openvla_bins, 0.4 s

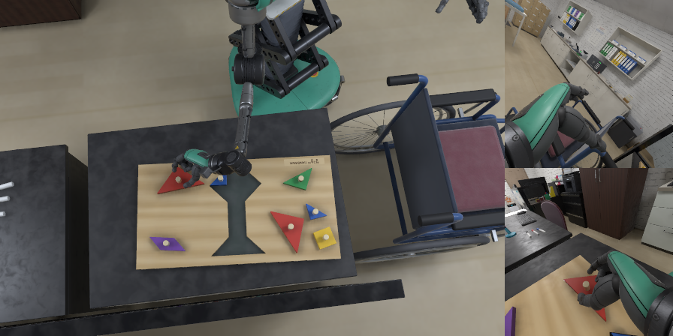R -218 26 1319, -55 59 58, -60 -77 21, 28, tips 15 17 125, 15 77 125, 6 43 74, -10 40 66, -21 39 60. L 593 -443 1232, -24 97 -7, -96 -23 16, 96, tips 15 12 123, 21 -106 124, 4 -106 125, -13 -107 122, -28 -104 102. Camera 1354, 0 -28 -96

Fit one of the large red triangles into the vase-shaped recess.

123 129 130 128 128 127 75 128 128 128 128 128 128 128 128 128 128 128 128 128 128 128 128 128 128 128 128 128 255 128 128 128 128 128 128 128 128 128 128 128 128 128 128 128
